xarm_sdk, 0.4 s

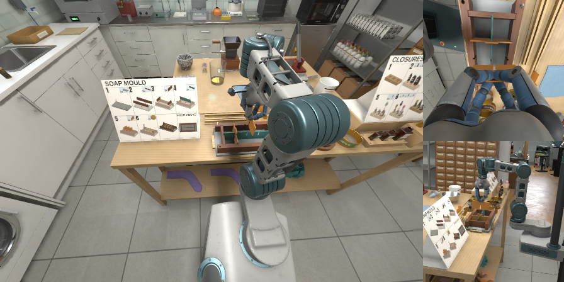R 489 67 180, 5 -7 -100, 86 -50 8, 6, tips 0 -11 157, 11 0 156, 0 14 156, -14 0 157. Base. Camera 14 176 605, 59 9 -80, 15 -99 0
arm.set_servo_cartesian([488.9, 67.4, 180.4, 175.7, 2.1, 59.6])
arm.set_gripper_position(29)
arm.move_thumb(0.0, -10.8, 157.3)
arm.move_index(11.5, 0.0, 156.5)
arm.move_middle(0.0, 13.7, 156.4)
arm.move_ring(-14.0, 0.0, 156.8)
base.move(0.0, 0.0, 0.0)

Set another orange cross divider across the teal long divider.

arm.set_servo_cartesian([482.5, 65.6, 157.4, 176.1, 3.5, 56.5])
arm.set_gripper_position(0)
arm.move_thumb(0.0, 2.1, 150.3)
arm.move_index(-3.5, 0.0, 148.5)
arm.move_middle(2.0, -1.3, 148.3)
arm.move_ring(3.1, 0.0, 147.3)
